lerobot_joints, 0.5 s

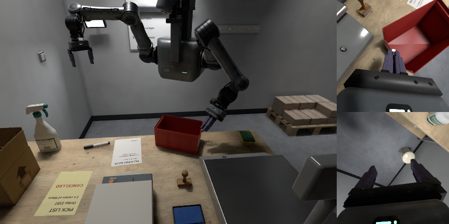R joints 143 -10 113 87 84 51 -48, 457 -442 392, 1 1 -100, 93 -37 1, 94. L joints 127 -5 135 130 73 -13 -62, 442 300 126, 51 -39 -77, -61 -79 0, 9. Torso joints 440. Camera 1231 433 657, -80 -34 -49, -39 92 0
{"right_j1.pos": 142.5, "right_j2.pos": -9.5, "right_j3.pos": 112.8, "right_j4.pos": 86.7, "right_j5.pos": 83.7, "right_j6.pos": 51.2, "right_j7.pos": -47.6, "right_grip.pos": 100, "left_j1.pos": 126.9, "left_j2.pos": -5.1, "left_j3.pos": 134.9, "left_j4.pos": 129.8, "left_j5.pos": 72.5, "left_j6.pos": -12.7, "left_j7.pos": -62.3, "left_grip.pos": 9, "t1.pos": 439.6}

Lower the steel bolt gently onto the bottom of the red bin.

{"right_j1.pos": 142.6, "right_j2.pos": -9.5, "right_j3.pos": 112.8, "right_j4.pos": 86.6, "right_j5.pos": 83.7, "right_j6.pos": 51.2, "right_j7.pos": -47.6, "right_grip.pos": 100, "left_j1.pos": 130.9, "left_j2.pos": -8.4, "left_j3.pos": 140.9, "left_j4.pos": 124.2, "left_j5.pos": 72.8, "left_j6.pos": 0.0, "left_j7.pos": -68.1, "left_grip.pos": 0, "t1.pos": 439.8}
